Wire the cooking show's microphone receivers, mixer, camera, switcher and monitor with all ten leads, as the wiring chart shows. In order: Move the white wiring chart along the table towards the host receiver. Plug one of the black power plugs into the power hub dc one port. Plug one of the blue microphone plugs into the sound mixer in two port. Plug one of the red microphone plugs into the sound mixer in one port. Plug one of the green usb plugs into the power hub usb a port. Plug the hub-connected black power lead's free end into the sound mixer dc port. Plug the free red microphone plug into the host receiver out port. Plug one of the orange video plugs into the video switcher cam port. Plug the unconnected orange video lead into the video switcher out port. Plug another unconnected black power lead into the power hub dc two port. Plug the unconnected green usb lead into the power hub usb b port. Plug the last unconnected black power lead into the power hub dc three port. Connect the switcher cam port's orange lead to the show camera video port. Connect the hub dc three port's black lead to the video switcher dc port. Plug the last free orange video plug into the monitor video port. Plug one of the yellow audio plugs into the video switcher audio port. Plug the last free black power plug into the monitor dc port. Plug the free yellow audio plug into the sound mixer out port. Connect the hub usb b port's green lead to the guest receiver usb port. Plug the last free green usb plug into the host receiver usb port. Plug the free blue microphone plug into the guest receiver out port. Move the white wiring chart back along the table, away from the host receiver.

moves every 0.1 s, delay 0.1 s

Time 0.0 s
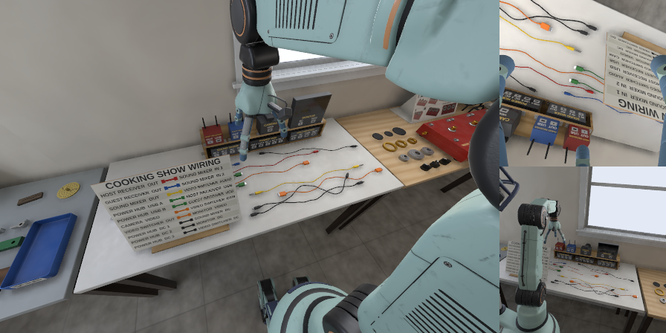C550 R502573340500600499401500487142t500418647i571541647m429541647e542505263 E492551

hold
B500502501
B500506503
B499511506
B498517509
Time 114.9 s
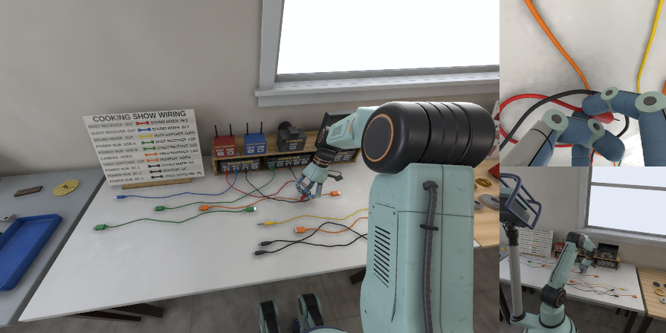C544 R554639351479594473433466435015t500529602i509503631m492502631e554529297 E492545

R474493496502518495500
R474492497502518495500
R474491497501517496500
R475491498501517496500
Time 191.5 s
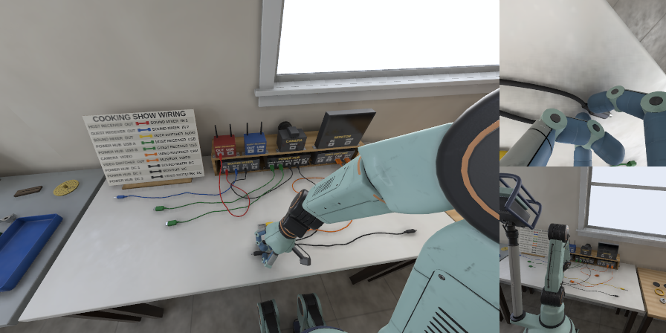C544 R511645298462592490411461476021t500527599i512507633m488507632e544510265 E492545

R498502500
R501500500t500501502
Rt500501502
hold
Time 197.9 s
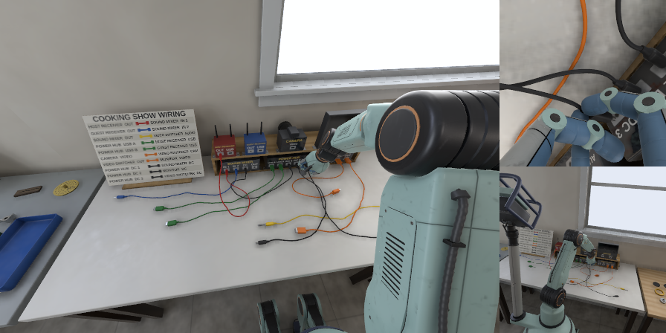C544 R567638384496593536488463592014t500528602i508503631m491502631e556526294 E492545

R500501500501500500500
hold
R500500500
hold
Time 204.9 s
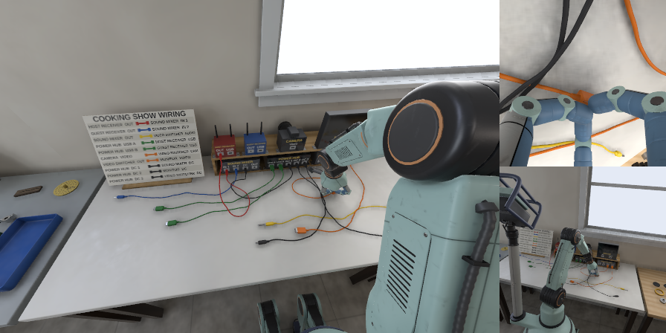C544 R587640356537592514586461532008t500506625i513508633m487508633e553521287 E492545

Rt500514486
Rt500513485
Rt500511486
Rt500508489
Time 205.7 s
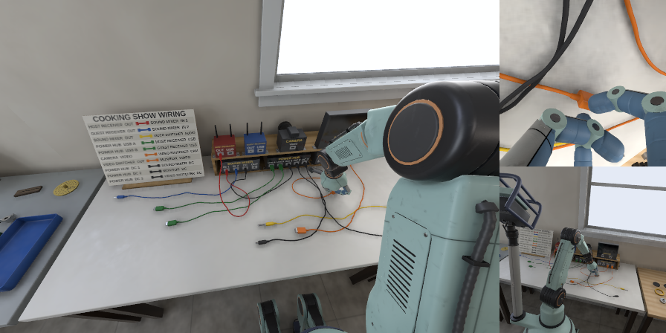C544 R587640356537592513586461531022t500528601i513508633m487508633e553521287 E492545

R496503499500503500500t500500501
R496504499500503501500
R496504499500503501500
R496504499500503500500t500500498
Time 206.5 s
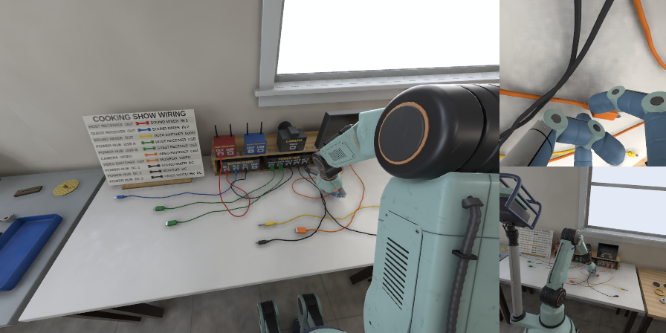C544 R584644355537592510589461524022t500528599i513508633m488508632e552523289 E492545

R500506500t500500501
R500506500t500500502
R499505500t500500502
R500505500t500500502
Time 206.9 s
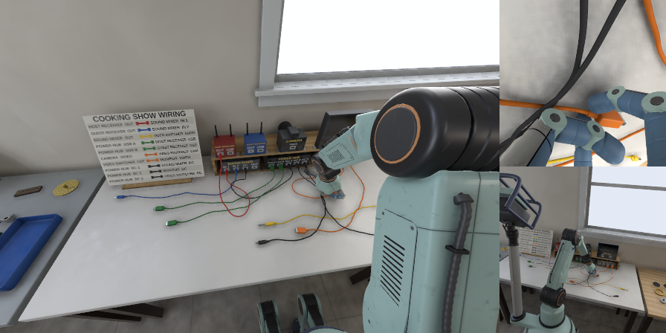C544 R584646355537592510589461524022t500528600i512508632m488508632e552524291 E492545

R500500500
Rt500500499m500499501
Rt500500497
hold
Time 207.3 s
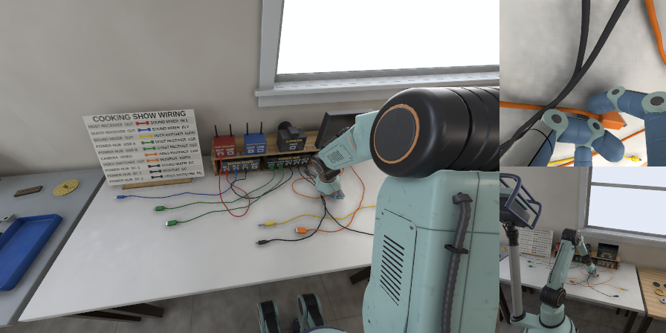C544 R584646355537592510589461524022t500528600i513508632m488508632e552524291 E492545

Rt500500499
hold
Rt500500501
R503498501t500500501
R507496502t500500502
R507496502t500500502
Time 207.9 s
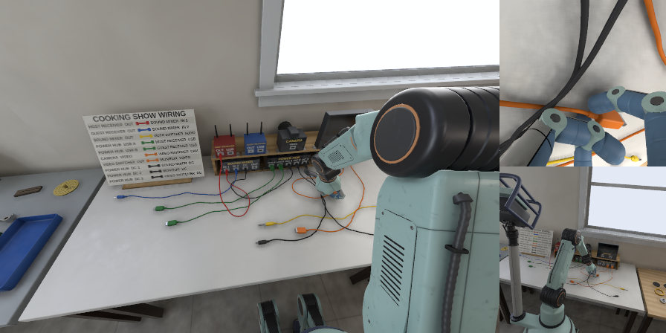C544 R585646356537592510589461524022t500528600i513508632m488507633e553523291 E492545

hold
Rt500500498
hold
hold
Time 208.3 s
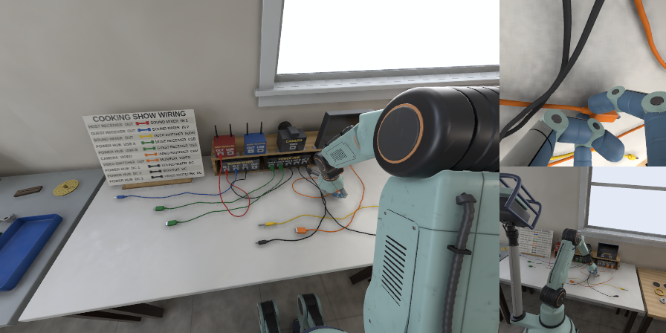C544 R587645356537592510589461524022t500528600i513508632m487507633e553523290 E492545

Ri494496501m506497501
Ri494496500m507496499
Rt500500501i491495495m509495494
Rt500500502i489494491m510494491
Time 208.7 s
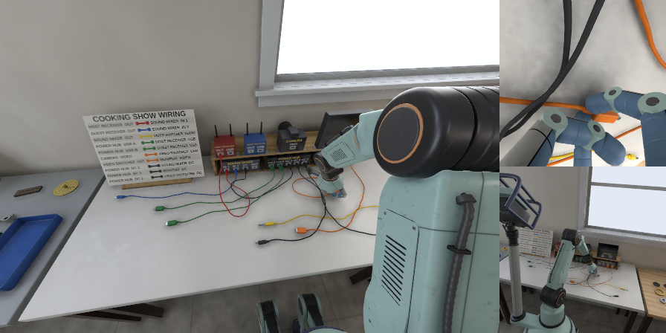C544 R586645356537592510589461524016t500528599i509505633m491505634e553523290 E492545

Rm510495492
Rt500500502i490498494m510498494
Ri491500495
Rt500500498
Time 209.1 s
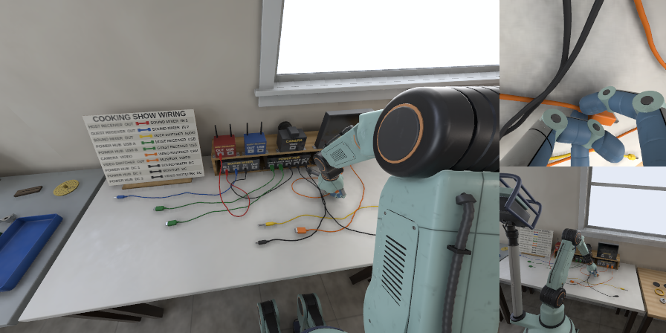C544 R586645356537592510589461524014t500528601i508501631m491501631e553523290 E492545

hold
hold
R504489500500498504500
R508478501499495508500
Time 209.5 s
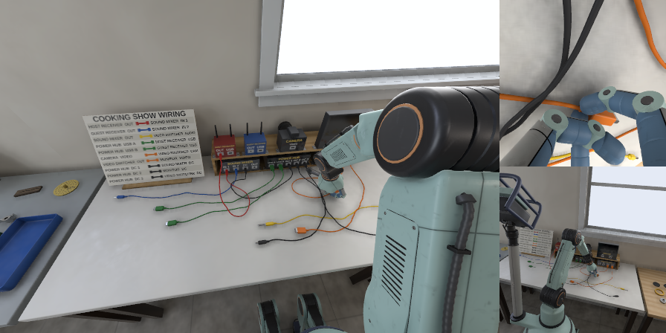C544 R587644356537593510589462525014t500528599i508501631m491501631e554522289 E492545

R508474500499493511500
R507475501500491513500
R505477502501490515500
R504481501501490515500
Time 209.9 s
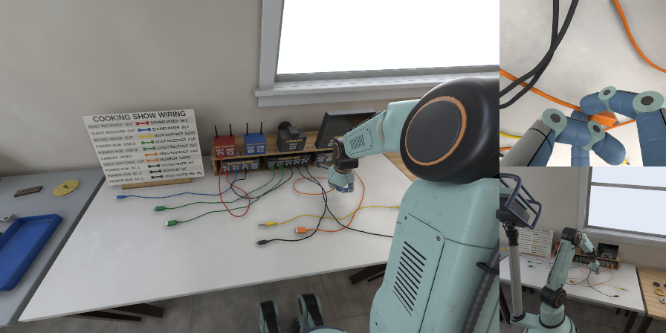C544 R589633357519597514591478535014t500528599i508501631m491501631e557518282 E492545

R503483501501490515500
R502484501502490515500
R501485502503490515500
R500487502503490515500
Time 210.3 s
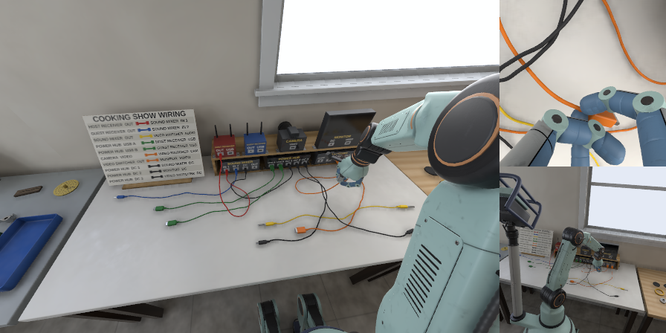C544 R590626357494598518588497548014t500528599i508501631m491501631e562517280 E492545

R498488502503490515500
R497488503504490515500
R496490503505490514500
R494491504506490514500
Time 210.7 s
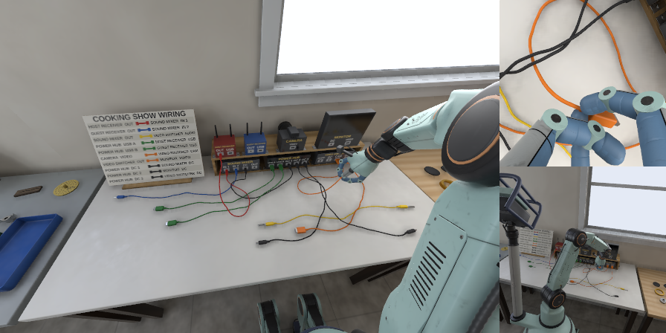C544 R588620359470593521579512561014t500528599i508501631m491501631e567519282 E492545

R492492505506491515500
R491493505506491515500
R490494505507491514500
R488494505507492514500
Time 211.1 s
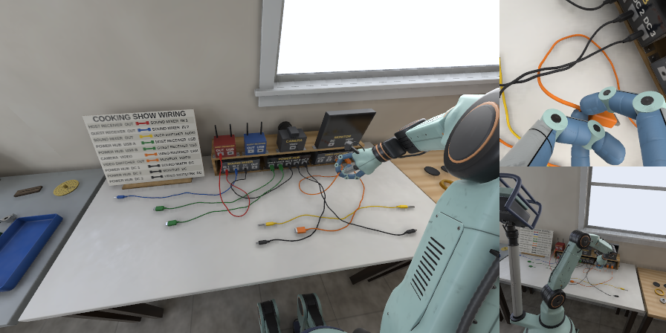C544 R584616361448582523566521573014t500528599i508501631m491501631e572522285 E492545

R486495506508492515500
R485496507508493515500
R485497508509493514500
R484497508510493514500
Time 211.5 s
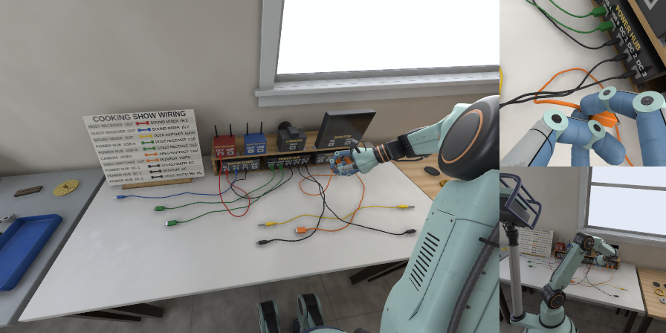C544 R577614364429566526552524582014t500528599i508501631m491501631e576527289 E492545

R482499508509494514500
R481499508509495515500
R480499508510495515500
R480500508511495514500
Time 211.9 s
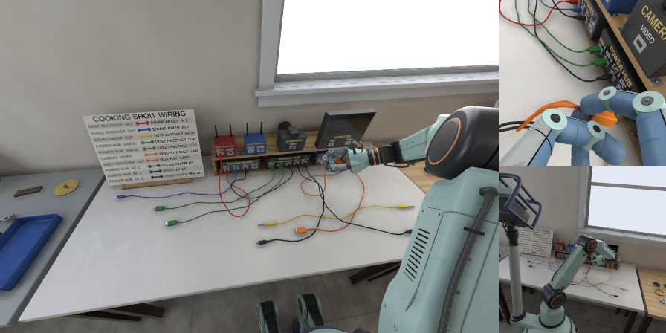C544 R569612368415545527539521589014t500528599i508501631m491502631e579533295 E492545

R481500509511496514500
R481499509511496514500
R480499509511497514500
R479500509511497514500
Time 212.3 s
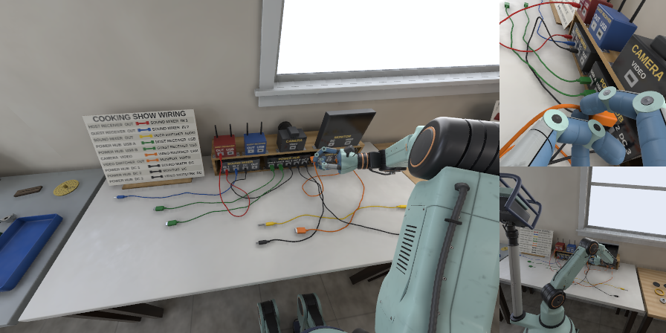C544 R560611372406522527530512595014t500528599i508501631m492501631e580541302 E492545

R478501512511498514500
R478503516510499513500
R481504517507499509500
R486505516504500505500
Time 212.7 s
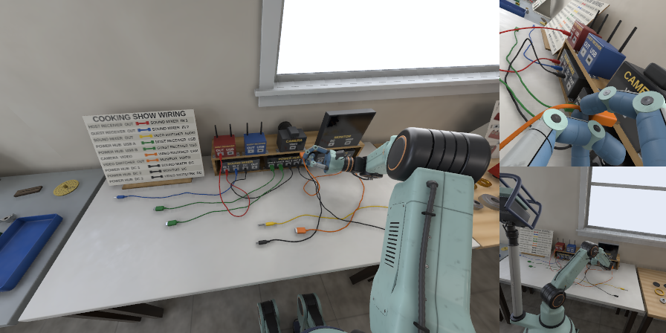C544 R550611378403500526526503597014t500528599i508501631m492501631e579551309 E492545

R493503510
hold
hold
hold
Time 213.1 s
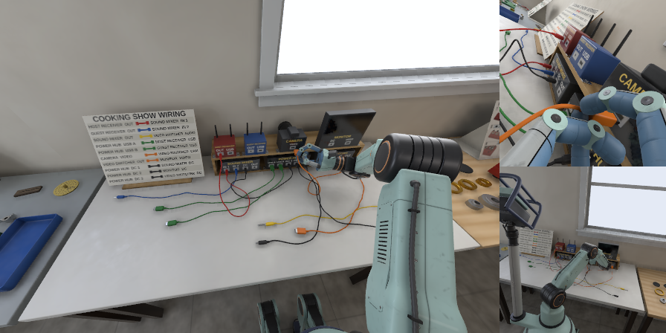C544 R548612381403497526526501597014t500528599i508501631m492501631e578553311 E492545

R500500502500497501500
R499499503499494501500
R499499504499493501500
R499499504500494502500
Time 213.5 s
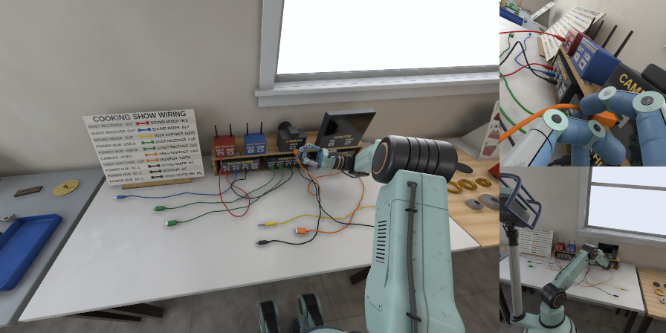C544 R547612382402496520520502598014t500528599i508501631m492501631e579556312 E492545

R498501504
R497502505
R497502505500500500500
R497502504
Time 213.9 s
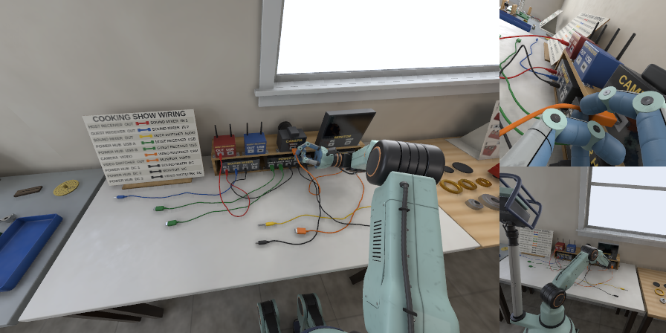C544 R547612384401495516516502599014t500528599i508501631m492501631e578560314 E492545

R498501503
R500500503
R500500503
hold
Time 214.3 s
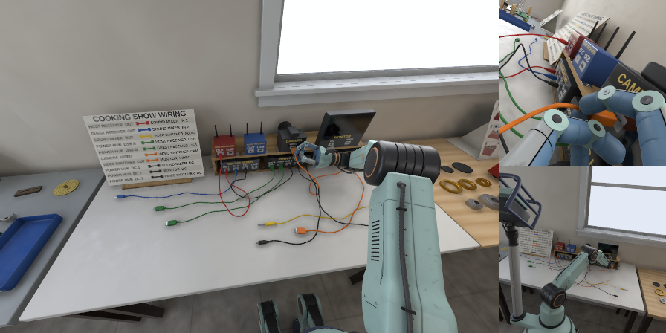C544 R546612385401495516516502599014t500528599i509500631m492500631e578560315 E492545

hold
hold
R499500504500502500500
R499500506500503500500
R499500507500504500500
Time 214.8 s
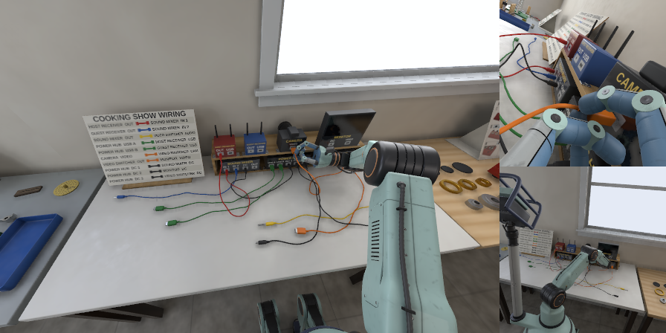C544 R546612386402495518518502598014t500528599i509499630m492499630e578560315 E492545

R499500508500505500500
R498500509500505500500
R498500510500504500500i492504498m508504498
R498500510500504500500t500499499i493505498
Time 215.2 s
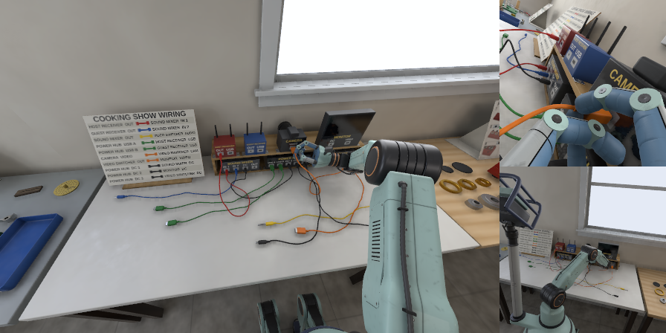C544 R546612388403494524524502597015t500528599i509496629m492496629e578559314 E492545

R498501509500504500500
Ri493507499m507507499
Rt500500501i492507499m508506499
R498500502i494505499m505505499
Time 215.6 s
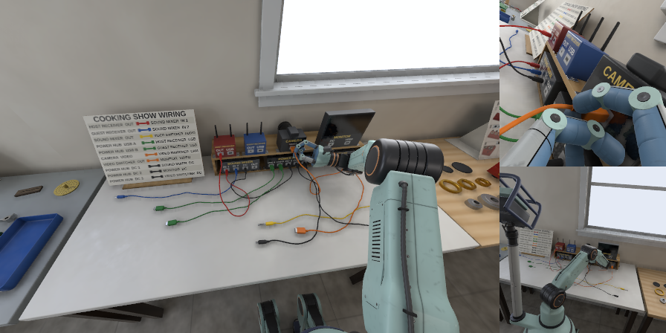C544 R546612390404494528528502596016t500527598i509494628m492493628e577558314 E492545

R499500497
R499501494
R499500492t500501502
R500500494i494500497m505500497
